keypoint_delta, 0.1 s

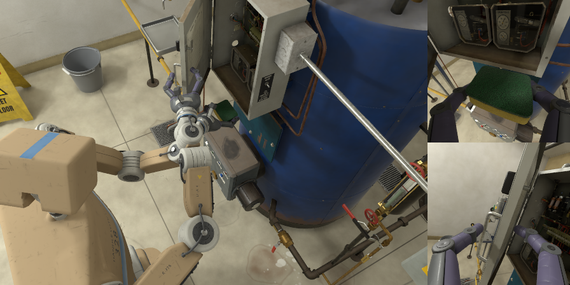R -73 830 821, -13 -7 99, 96 -26 11, 50, tips 0 -33 146, 0 33 146. L 76 1075 869, 57 39 72, 79 0 -62, 81, tips 0 52 146, 0 -45 147. Camera 1512, 3 83 56, 100 -3 0

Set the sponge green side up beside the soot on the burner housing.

R503502481495500500504498501t500500500i500500500 L498508501490500508514500491t500496500i500506500
